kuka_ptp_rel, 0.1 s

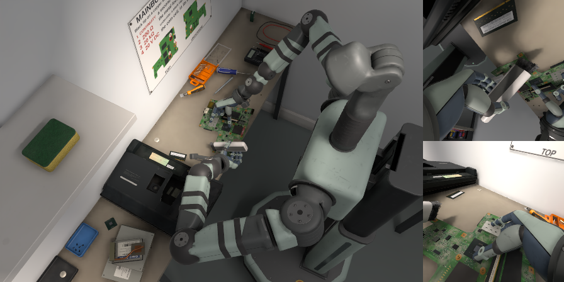R joints 96 55 40 111 -5 11 -45, 473 -151 767, -6 58 -81, 99 11 0, 47, tips 13 -3 105, 16 76 107, 5 38 53, -9 36 47. L joints 75 40 84 116 40 -6 93, 368 -37 824, 13 -98 -18, 42 -11 90, 36, tips 15 -14 105, 17 -63 105, 3 -62 105, -11 -61 103. Torso joints 675. Base. Camera 130 523 1971, 24 -42 -87, -90 -44 -4

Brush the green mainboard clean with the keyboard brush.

R: GRIP(31.7)
R: SET_thumb({thumb_x 0.2, thumb_y 1.3, thumb_z 0.4})
R: SET_index({index_x 0.2, index_y -1.2, index_z 0.2})
L: PTP_REL {A1 -0.59, A2 -0.10, A3 -0.40, A4 -0.11, A5 -0.46, A6 0.49, A7 -0.54}
L: GRIP(21.7)
L: SET_thumb({thumb_x -0.8, thumb_y 4.3, thumb_z 1.0})
L: SET_index({index_x 0.1, index_y -2.5, index_z 0.5})
L: SET_middle({middle_x -0.3, middle_y -1.2, middle_z 0.2})
